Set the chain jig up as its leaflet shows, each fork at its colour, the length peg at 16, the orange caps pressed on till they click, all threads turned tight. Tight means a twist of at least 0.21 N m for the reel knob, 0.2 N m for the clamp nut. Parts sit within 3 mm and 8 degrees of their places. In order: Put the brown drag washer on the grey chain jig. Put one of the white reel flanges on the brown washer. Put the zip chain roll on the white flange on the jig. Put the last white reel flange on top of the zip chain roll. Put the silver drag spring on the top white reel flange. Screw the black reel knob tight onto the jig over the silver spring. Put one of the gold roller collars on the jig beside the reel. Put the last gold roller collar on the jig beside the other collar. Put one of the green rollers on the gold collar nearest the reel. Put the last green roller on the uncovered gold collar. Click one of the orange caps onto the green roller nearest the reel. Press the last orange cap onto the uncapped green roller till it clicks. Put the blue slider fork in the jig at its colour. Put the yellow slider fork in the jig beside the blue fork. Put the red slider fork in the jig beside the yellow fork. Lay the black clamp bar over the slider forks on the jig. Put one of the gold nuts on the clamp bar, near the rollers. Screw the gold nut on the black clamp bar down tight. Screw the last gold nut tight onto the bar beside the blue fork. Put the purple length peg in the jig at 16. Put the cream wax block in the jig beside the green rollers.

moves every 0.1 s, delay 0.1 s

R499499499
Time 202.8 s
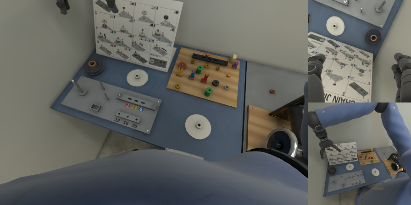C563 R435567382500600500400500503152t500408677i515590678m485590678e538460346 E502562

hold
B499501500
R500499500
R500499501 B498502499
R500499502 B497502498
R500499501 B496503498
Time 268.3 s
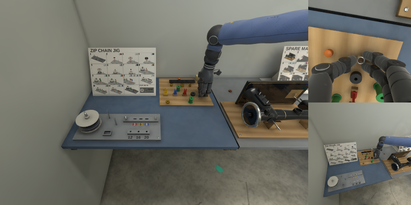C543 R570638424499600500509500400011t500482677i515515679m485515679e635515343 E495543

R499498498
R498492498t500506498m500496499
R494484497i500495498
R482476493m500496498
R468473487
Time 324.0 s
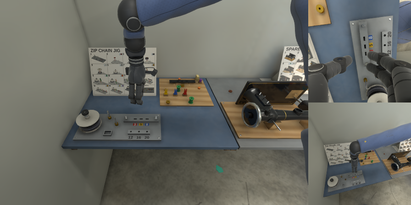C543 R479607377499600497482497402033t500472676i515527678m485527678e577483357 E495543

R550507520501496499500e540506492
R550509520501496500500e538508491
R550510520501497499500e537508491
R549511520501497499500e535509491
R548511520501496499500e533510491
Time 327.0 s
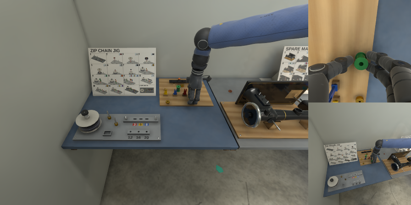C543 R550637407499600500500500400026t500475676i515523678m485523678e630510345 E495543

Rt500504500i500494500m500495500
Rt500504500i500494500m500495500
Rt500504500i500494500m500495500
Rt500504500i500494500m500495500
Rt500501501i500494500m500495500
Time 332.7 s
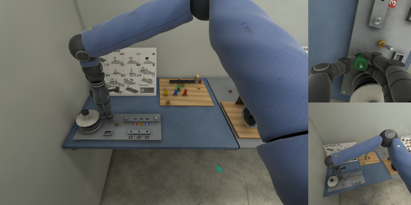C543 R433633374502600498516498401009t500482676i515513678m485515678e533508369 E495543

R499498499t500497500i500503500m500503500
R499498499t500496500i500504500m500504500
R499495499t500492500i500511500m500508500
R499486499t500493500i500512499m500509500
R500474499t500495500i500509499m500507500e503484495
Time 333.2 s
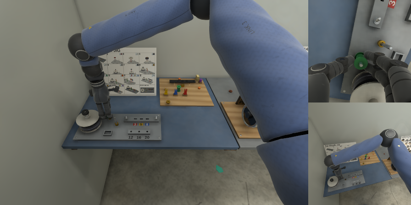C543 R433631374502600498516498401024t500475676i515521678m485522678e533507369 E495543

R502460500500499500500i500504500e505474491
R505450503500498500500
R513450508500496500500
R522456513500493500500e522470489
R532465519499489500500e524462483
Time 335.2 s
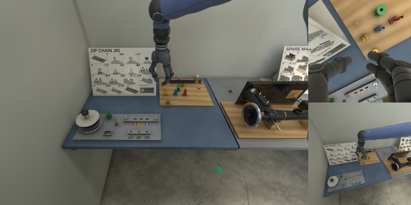C543 R506610419500600499583499445033t500472676i515528678m485527678e585484355 E495543

R542519525501486500500e525527506
R541521524501487500500e524529506
R540522523501488500500e522530506
R537523521501488500500e517526505
R527521517501491500500e510519504
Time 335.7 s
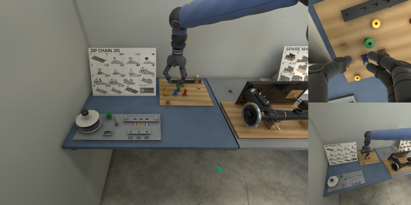C543 R527622432499600499594501466033t500472676i515528678m485527678e599498357 E495543

R517517510501494499500e507519505
R507509503501497499500e505515504
R502503500
hold
hold
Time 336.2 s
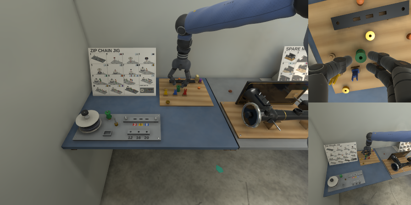C543 R534628436499600500597501474033t500472676i515528678m485527678e603504358 E495543

R498509499
R499519499
R499521499
R499515499
R499507499
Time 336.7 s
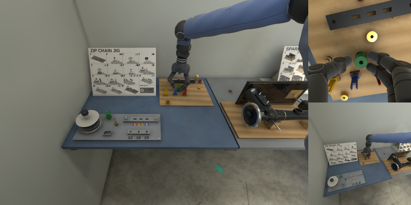C543 R534636436500600500597500474033t500472676i515528678m485527678e602508360 E495543

hold
hold
Rt500504500i500496500m500496500
Rt500505500i500495500m500495500
Ri500495500m500495500
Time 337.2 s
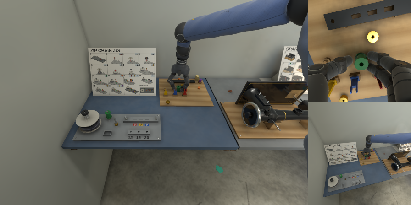C543 R534637436500600500597500474029t500474676i515526678m485525678e602509360 E495543

Rt500505500i500495500m500495500
Rt500504500i500495500m500495500
Rt500504500i500495500m500495500
Rt500504500i500495500m500495500
Rt500504500i500495500m500495500
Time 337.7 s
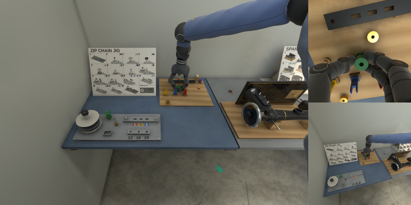C543 R534637436499600500597501474015t500481676i515518678m485517678e602509360 E495543

Rt500504500i500495500m500495500
Rt500501500i500499500m500499500
Rt500503498i500497498m500497498
Rt500507497i500495497m500495497
R499497499t500508497i500494498m500494498
R499492499i500495498m500495498
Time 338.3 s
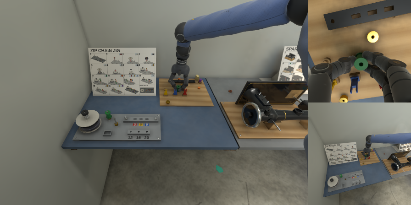C543 R534637436500600500597500474010t500483676i515515678m485515678e602509360 E495543

R498484498
R493472494500502500500i500494498m500494498
R486463488500505500500
R475462479500509500500
R466466472499512500500e491484497
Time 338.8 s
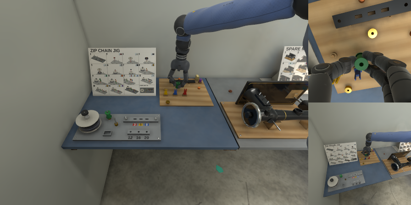C543 R531627434499600500596501471009t500484676i515515678m485515678e603504358 E495543

R459474467499514499500
R456480465499515499500
R455487463499516500500
R455490463499517500500
R455493462499516500500e478498507
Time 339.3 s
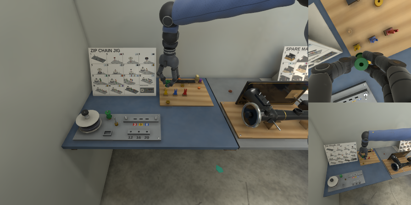C543 R511614418500600500585500448009t500483676i515515678m485515678e598498358 E495543

R453495462499516500500e471486503
R453497462499516500500e470487503
R454499462499516500500e471497507
R455501463498516500500e473506510
R455502463498516500500e472507510
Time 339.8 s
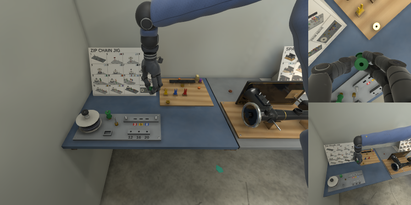C543 R488613399501600500566499425009t500483676i515515678m485515678e584493360 E495543

R454503462499516500500e470508510
R454503462500516500500e468509510
R454505462499516500500e466510509
R454507463499516500500e464512509
R455508463499516500500e459502504
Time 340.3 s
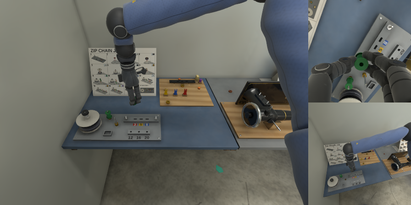C543 R465615380501600498541498409009t500483676i515515678m485515678e566496365 E495543

R457508465500516500500e458494499
R465508471500513500500e465497499
R476507479499509500500
R488504489
hold
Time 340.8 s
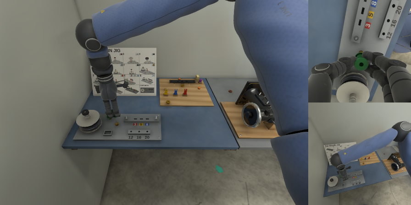C543 R446620364501600497518497402009t500483676i515515678m485515678e547496366 E495543

hold
hold
R499500499501500500500
R499501499502500500500
R499504499
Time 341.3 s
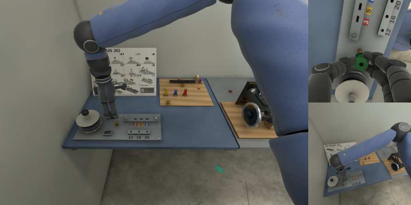C543 R445620363501600497517497401009t500483676i515515678m485515678e546497366 E495543

R499506499
R499511499
R499516499
R500519499
R499519499
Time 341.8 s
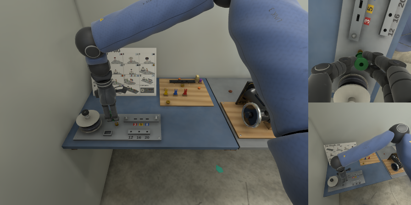C543 R445626363501600498517498401009t500484676i515515678m485514678e545500367 E495543

R499515499
R499510498
R499504499
R499501499
hold
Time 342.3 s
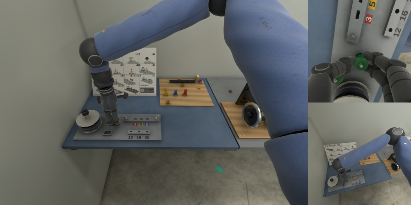C543 R445633363501600498517498401009t500484676i515515678m485514678e544505369 E495543

hold
R499498499t500505498i500496498m500496498
Rt500502500i500499500m500499500
R499498499t500499500i500501500m500501500
R499497499t500498500i500502500m500502500
Rt500497500i500503500m500503500
R499496499t500496500i500504500m500504500
